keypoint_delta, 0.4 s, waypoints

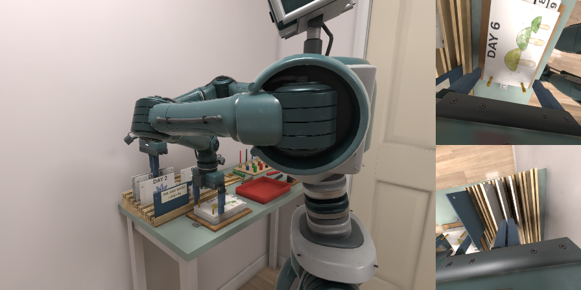R -235 311 906, 0 100 1, -74 0 67, 2. L -36 395 808, 0 100 -1, 70 0 -71, 110. Base. Camera 452, 0 23 97, 100 1 0

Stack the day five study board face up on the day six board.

R512392513516497486522500480 L506419480415534584430419562 B500500500
